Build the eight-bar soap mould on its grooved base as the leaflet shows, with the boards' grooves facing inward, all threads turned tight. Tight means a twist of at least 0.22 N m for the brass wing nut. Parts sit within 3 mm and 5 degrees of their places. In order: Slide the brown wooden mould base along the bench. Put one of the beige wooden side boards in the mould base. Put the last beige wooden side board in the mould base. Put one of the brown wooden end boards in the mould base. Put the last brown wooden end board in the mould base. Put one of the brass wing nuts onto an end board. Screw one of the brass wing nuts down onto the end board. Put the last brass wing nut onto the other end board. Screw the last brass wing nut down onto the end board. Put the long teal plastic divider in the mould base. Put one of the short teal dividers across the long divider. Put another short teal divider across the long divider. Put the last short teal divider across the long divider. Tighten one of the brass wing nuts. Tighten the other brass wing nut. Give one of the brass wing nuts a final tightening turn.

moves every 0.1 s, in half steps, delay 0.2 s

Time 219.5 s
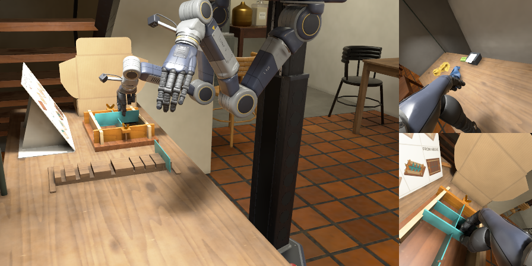C520 R424619637499600502463497593000t515540624i524553625m507553625r491540559l480537555e504595638 L482563490485599504517498599096t515512623i521394624m504394625r487393622l472396602e531576539

R502506501
R503506499
hold
hold
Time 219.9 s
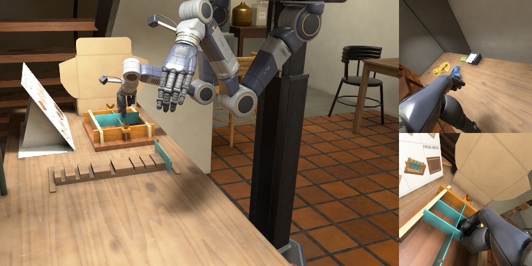C520 R424621637499600502463497593000t515540624i524553625m507553625r491540559l480537555e505595638 L482563490485599504517498599096t515512623i521394624m504394625r487393622l472396602e531576539

hold
R502506501
R502512501
R502514501501500498500
R500512500
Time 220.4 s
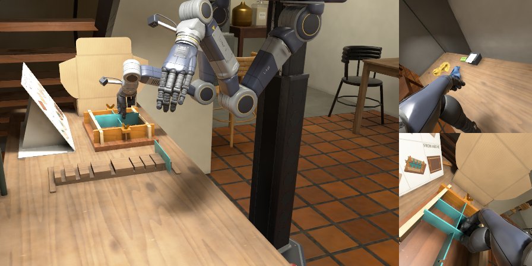C520 R424622637499600502463497593000t515540624i524553625m507553625r491540559l480537555e505595638 L482563490485599504517498599096t515512623i521394624m504394625r487393622l472396602e531576539

R500508500
R503506499
R503504499
hold
